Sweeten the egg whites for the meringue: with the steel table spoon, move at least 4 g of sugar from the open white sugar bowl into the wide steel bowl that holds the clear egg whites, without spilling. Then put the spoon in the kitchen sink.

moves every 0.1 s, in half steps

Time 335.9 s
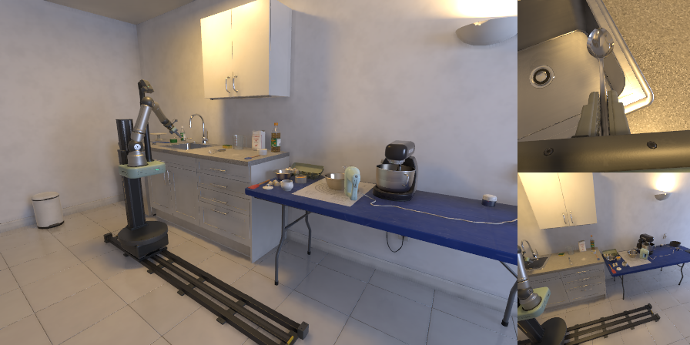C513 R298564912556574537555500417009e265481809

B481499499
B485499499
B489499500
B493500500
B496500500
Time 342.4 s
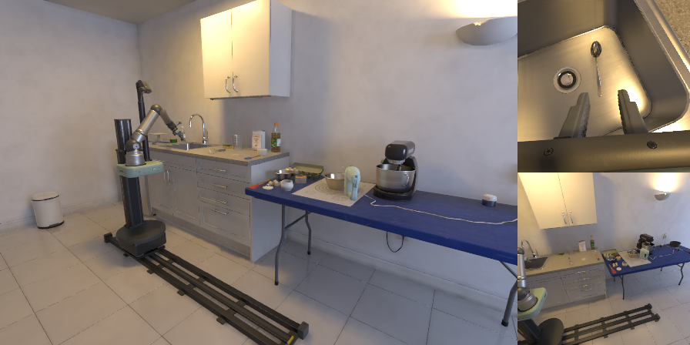C513 R297572940551579535556500417032e272496835

hold
hold
hold
hold
hold
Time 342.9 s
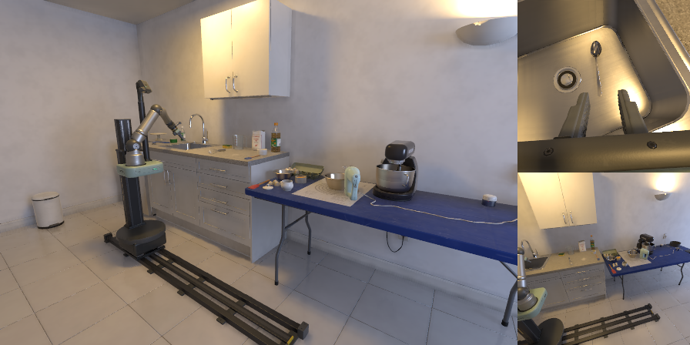C513 R297572940551579534556500417032e272496835

hold
hold
hold
hold
hold
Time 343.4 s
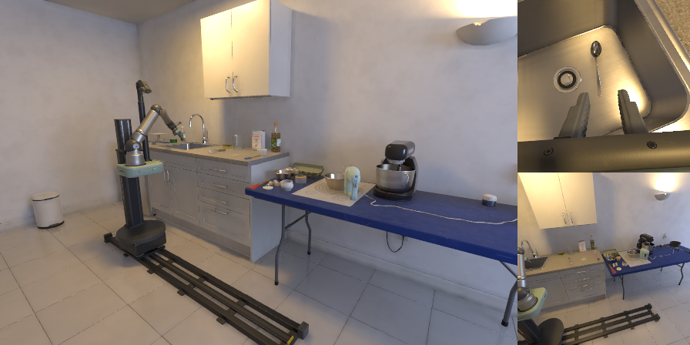C513 R297572940551579534556500417032e272496835

hold
hold
hold
hold
hold
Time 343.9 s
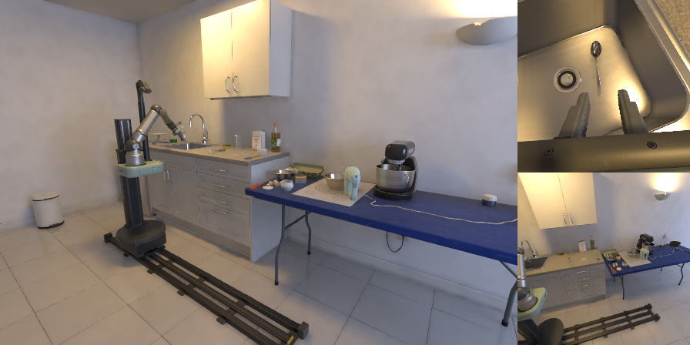C513 R297572940551579534556500417032e272496835

done
